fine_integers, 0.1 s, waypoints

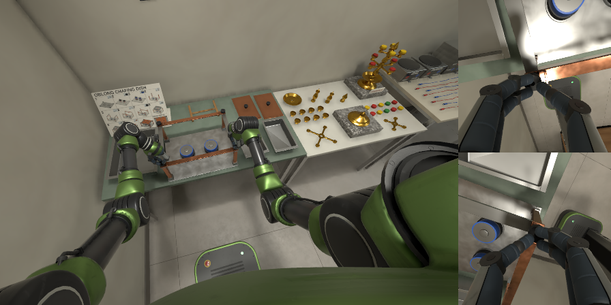R 630 -189 219, 0 -1 -100, -90 -43 1, 2, tips 0 -10 145, 12 9 146, -12 10 146. L 624 206 219, 0 1 -100, -31 -95 -1, 4, tips 0 11 145, 12 -10 146, -12 -9 146. Base. Camera 99 -17 1026, 51 -13 -85, -25 -97 0
63019,-18908,21912,26513,-16714,-10,201,0,-955,14523,1152,938,14615,-1151,975,14633,62362,20588,21868,-30936,4993,1,370,0,1115,14532,1151,-1011,14628,-1151,-917,14626,0,0,0

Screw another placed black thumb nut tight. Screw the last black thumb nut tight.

63069,-18715,22112,30217,-8563,-47,451,0,-1156,14665,1152,999,14647,-1152,1026,14648,62556,20538,22268,-31196,-4039,77,455,0,1108,14563,1152,-1040,14725,-1151,-1148,14670,48,-20,-1
